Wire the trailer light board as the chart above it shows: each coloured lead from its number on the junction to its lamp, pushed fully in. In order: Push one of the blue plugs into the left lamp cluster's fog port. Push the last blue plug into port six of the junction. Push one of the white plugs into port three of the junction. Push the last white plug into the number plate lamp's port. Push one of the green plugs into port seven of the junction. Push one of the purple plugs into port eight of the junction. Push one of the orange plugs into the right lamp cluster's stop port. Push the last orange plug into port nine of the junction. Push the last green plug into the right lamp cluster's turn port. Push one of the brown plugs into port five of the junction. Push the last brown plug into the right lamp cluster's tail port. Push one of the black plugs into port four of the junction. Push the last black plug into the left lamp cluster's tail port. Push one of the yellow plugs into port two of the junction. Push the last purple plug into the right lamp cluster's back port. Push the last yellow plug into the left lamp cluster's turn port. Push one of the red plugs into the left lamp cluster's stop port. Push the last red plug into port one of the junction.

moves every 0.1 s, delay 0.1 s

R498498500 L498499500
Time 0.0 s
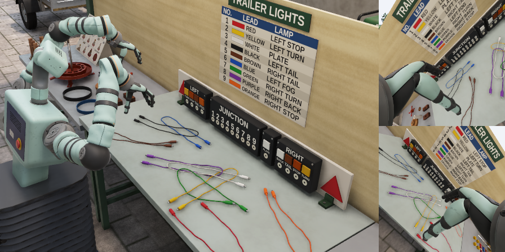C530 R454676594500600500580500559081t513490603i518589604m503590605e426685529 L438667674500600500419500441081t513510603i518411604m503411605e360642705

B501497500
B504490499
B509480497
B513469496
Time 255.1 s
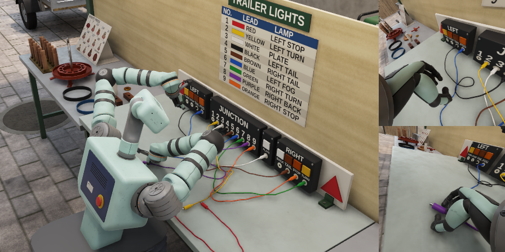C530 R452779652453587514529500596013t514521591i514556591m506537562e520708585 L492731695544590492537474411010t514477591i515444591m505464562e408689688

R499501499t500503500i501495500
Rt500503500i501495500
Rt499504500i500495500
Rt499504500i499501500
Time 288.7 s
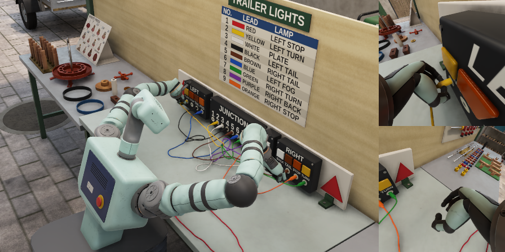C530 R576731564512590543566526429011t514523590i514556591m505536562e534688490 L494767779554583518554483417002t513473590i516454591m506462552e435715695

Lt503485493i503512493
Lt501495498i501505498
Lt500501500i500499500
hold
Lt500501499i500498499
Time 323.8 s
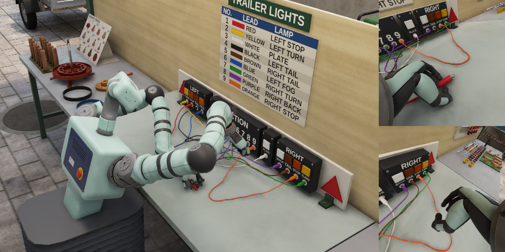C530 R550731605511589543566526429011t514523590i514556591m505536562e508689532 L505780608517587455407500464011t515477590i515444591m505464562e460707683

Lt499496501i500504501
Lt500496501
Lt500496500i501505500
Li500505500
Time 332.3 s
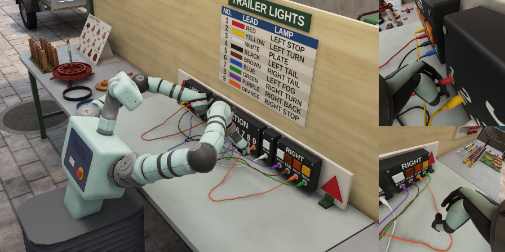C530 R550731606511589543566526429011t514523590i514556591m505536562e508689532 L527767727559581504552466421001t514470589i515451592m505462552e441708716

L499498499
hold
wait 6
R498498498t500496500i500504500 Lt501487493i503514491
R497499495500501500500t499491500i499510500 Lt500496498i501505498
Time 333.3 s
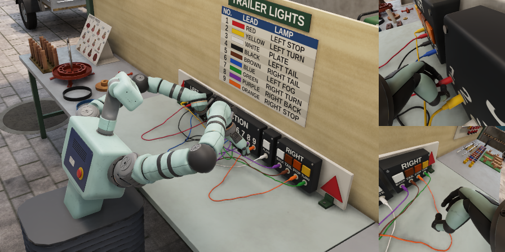C530 R550731606511589543566526429011t514523590i514556591m505536562e508689531 L527767727559581504551466421001t514470590i515451592m505462552e441708716

R496499491500502500500 Lt500501500i500499500
R495499487500502500500t499494500 Lt500502500
R494500482500503500500 L499494500t500502500i500499500
R492501478500505500500 L497488500t500502500i500499499
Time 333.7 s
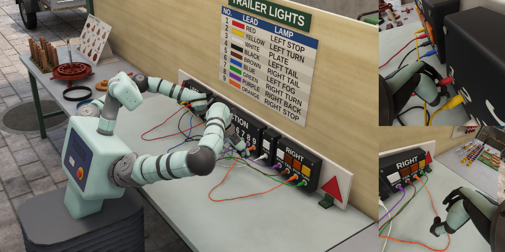C530 R549731602512589543564526428024t513514590i514565591m505536562e507690528 L527767727559581504551466421004t514472590i515449593m505462552e441708716

R491501473500506500500 L489477499500501500500t500503500i500498499
R489501468499506500500e493518478 L479468499500502501500t500501500
R488501463499507500500e490521476 L466467501500503503500i500498499m500501502
R487502460500508500500 L456471504500504504500m500501505
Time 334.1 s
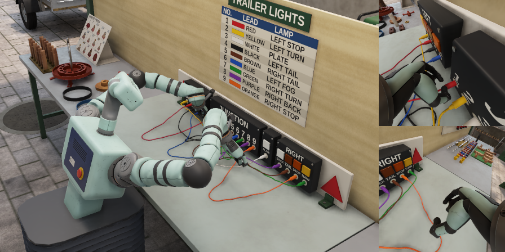C530 R545733590516589542558526423025t513513590i513566591m505536562e503696519 L522758727559581503550466420007t514474590i515447592m505462552e436701718

R486503460500508500500 L452476508500505504500i500499500m500500506
R487502460499508500500 L450477509499505504500t501500500i500501500m500500506
R488502463499507501500e480517480 L449478509499505505500i500501500m500500505
R490501467499507501500e479510482 L449479509500505505500m500501504
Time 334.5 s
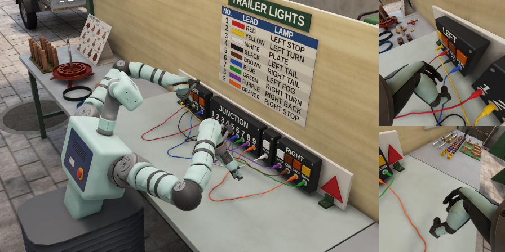C530 R541734574520589541550527417025t513513590i513566591m505536562e495708506 L505748729555583500546469417007t514474590i515446592m505463557e417693725

R491501471499506500500e481507487 L450479509500505505500
R492501476499505500500e483506489 L450478509500505505500
R493500481499504500500e486503492 L451479508500505505500
R495500486499503500500e488499494 L455481508500505505500
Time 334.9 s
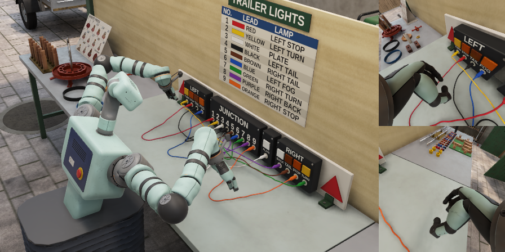C530 R536736559524589538541526412025t513513590i513566591m505536562e485712499 L481738733549587495541472413006t515474590i515447592m505464562e396689729

R497499491e492497497 L466485506500503504500
R498499494500501500500e496498499 L479491504500502503500
L490495502
R499499499
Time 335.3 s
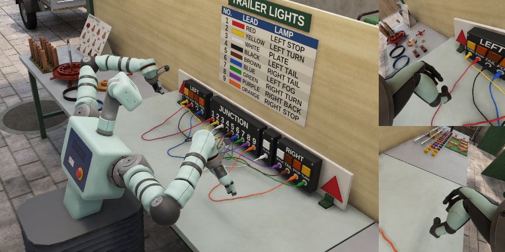C530 R535736554525589537538526411025t513513590i513566591m505536562e480712497 L466732736545589493537474411006t515474590i515447592m505464562e381690729

hold
L499499500
hold
hold
L499495500t500504501i500497500
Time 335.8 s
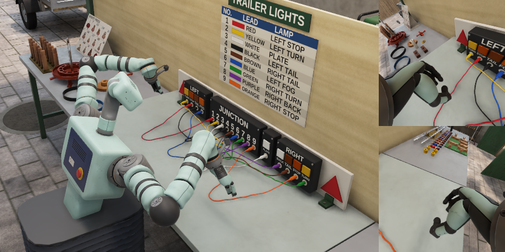C530 R535736554525589537538526411025t513513590i513566591m505536562e480712497 L465731736544590493537474411006t515474590i515447592m505464562e381690729

L499493500t499509501i499491500
Lt498512501i498488500
Lt499509500
Lt499506500
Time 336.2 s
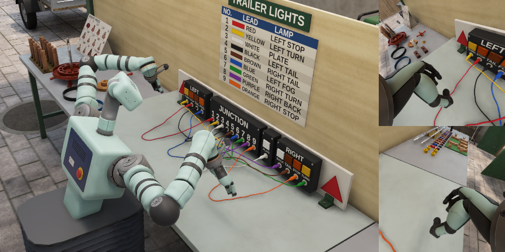C530 R535736554525589537538526411025t513513590i513566591m505536562e480712497 L465730736544590493537474411020t513483591i514437592m505464562e381690729

hold
hold
hold
L499498499
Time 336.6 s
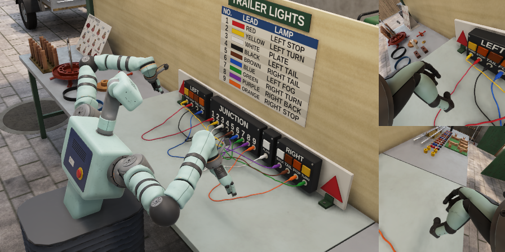C530 R535736554525589537538526411025t513513590i513566591m505536562e480712497 L465730736544590493537474411025t513487591i513434592m505464562e381690729

hold
hold
hold
hold
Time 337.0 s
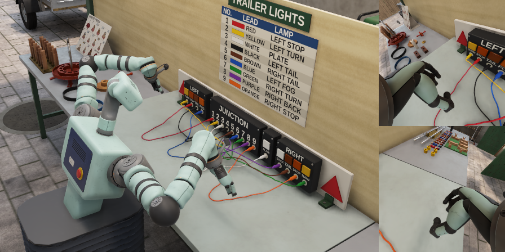C530 R535736554525589537538526411025t513513590i513566591m505536562e480712497 L465730736544590493537474411025t513487591i513434592m505464562e381690729

done
